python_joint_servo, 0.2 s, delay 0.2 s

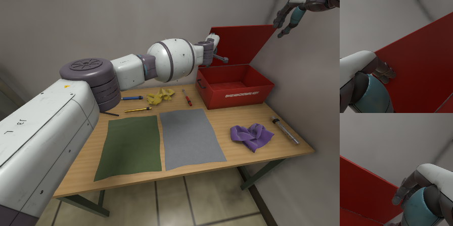R joints 105 80 -60 91 63 -53 27, 790 -665 1269, 42 -10 -90, 88 -20 43, 40, tips 21 28 153, 30 88 155, 6 88 154. L joints 111 -8 -92 59 9 -36 82, 930 -420 1127, 59 -36 -72, -61 38 -69, 119, tips 22 14 152, 30 -130 154, 6 -129 155. Torso joints 461. Base. Head -12 45. Camera 205 -17 1422, 69 -15 -71, -21 -98 0
right.servo_j([1.837, 1.405, -1.041, 1.596, 1.091, -0.927, 0.477])
right.gripper.move(0.040)
right.move_thumb(0.021, 0.028, 0.153)
right.move_index(0.030, 0.088, 0.155)
right.move_middle(0.006, 0.088, 0.154)
left.servo_j([1.940, -0.131, -1.600, 1.037, 0.151, -0.626, 1.430])
left.gripper.move(0.119)
left.move_thumb(0.022, 0.014, 0.152)
left.move_index(0.030, -0.130, 0.154)
left.move_middle(0.006, -0.129, 0.155)
torso.move(0.461)
base.move(0.000, 0.000, 0.000)
head.move(-0.211, 0.786)

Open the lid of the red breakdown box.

right.servo_j([1.839, 1.404, -1.040, 1.595, 1.092, -0.928, 0.476])
right.move_index(0.030, 0.087, 0.155)
left.servo_j([1.943, -0.204, -1.587, 0.819, 0.114, -0.476, 1.440])
left.move_middle(0.005, -0.133, 0.154)
